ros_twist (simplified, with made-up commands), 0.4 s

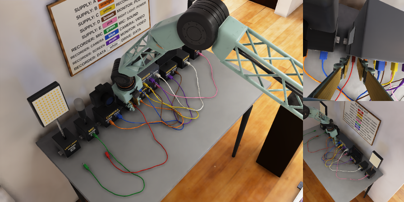R 1005 105 55, 17 -25 -95, 0 -97 25, 28. Base. Camera 211 726 1168, 49 -46 -74, -72 -69 -4

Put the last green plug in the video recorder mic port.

twist: {linear: {x: -0.048, y: 0.109, z: 0.080}, angular: {x: 0.07, y: 0.00, z: -0.02}}
gripper: {position: 0.028}
cmd_vel: {linear: {x: 0.000, y: 0.000}, angular: {z: 0.000}}
